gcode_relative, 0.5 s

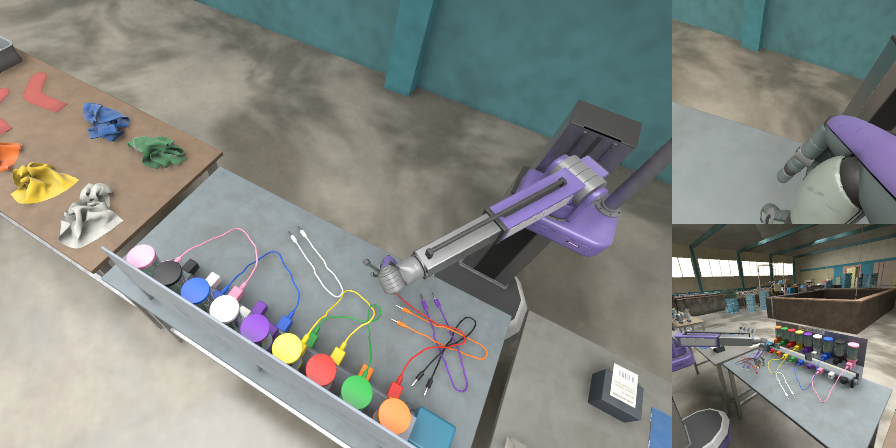R 570 -444 100, 3 -38 -93, -99 9 -7, 9, tips 15 28 122, 15 67 123, 6 36 87, -8 32 78, -18 33 70. Base. Camera 1214 -295 1309, -50 -26 -83, -53 84 6

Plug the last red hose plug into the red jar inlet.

G91 G1 X-0.2 Y1.9 Z1.1 A0.0 B0.0 C0.0 S9.0
M100 (base) -7.9 107.8 -0.2
